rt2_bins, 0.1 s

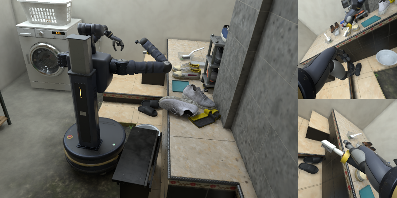R 518 -377 833, 17 -12 -98, 89 -42 20, 0, tips 65 96 79, 22 51 88, 5 47 83, -12 44 78, -29 46 70. L 543 -54 855, -10 -18 -98, -26 95 -14, 34, tips 15 -22 124, 24 -71 126, 7 -71 125, -10 -40 66, -21 -39 60. Base. Camera -1377 -644 1564, 84 12 -53, 18 -98 6

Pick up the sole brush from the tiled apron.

0 128 128 128 128 128 128 255 128 128 128 128 128 128 128 128 128 128 128 128 128 128 128 128 128 128 128 128 128 164 128 128 128 128 128 128 128 128 128 128 128 128 128 128 128 127 128 128
